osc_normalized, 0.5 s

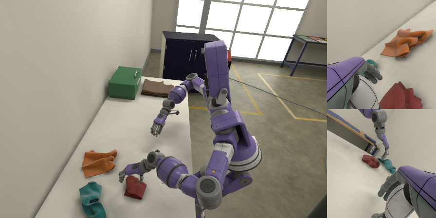R 401 -120 83, 15 31 -94, 40 85 34, 36, tips 15 21 124, 21 72 125, 4 72 125, -13 72 122. L 507 267 82, 7 -1 -100, -100 5 -7, 82, tips 15 1 124, 21 -95 125, 4 -95 125, -12 -96 122. Base. Camera 387 968 991, -1 -84 -54, -99 -5 9

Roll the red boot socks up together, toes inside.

[0.000, 0.000, 0.000, 0.000, 0.000, 0.000, 0.24, 0.000, 0.000, 0.000, 0.000, 0.000, 0.000, 0.000, 0.000, 0.000, 0.000, 0.000, 0.000, 0.007, 0.002, -0.233, 0.000, 0.000, 0.000, -0.70, 0.000, 0.000, 0.000, 0.000, 0.000, 0.000, 0.000, 0.000, 0.000, 0.000, 0.000, 0.000, 0.000, 0.000, 0.000]
